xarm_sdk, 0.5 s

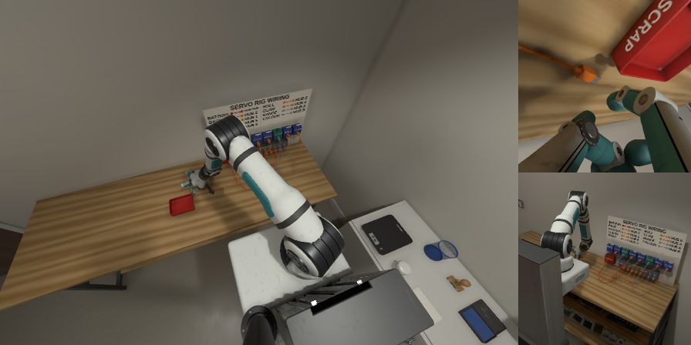R 622 364 66, 25 61 -76, 28 70 65, 35, tips 0 28 100, 17 -6 147, 16 19 107, -16 18 107, -17 -6 147. Camera 11 165 949, 53 -19 -83, -33 -95 0
arm.set_servo_cartesian([622.1, 364.0, 65.9, 139.1, 0.0, 157.9])
arm.set_gripper_position(189)
arm.move_thumb(0.0, 28.3, 99.6)
arm.move_index(16.9, -5.8, 146.7)
arm.move_middle(15.8, 19.2, 106.8)
arm.move_ring(-15.7, 17.5, 106.6)
arm.move_little(-16.8, -5.8, 146.6)

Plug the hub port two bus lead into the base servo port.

arm.set_servo_cartesian([623.2, 364.7, 52.7, 138.9, 0.0, 161.6])
arm.move_thumb(0.0, 28.2, 99.7)
arm.move_index(16.7, -6.4, 147.5)
arm.move_middle(15.8, 19.6, 106.8)
arm.move_ring(-15.4, 18.5, 106.7)
arm.move_little(-16.9, -5.7, 146.5)
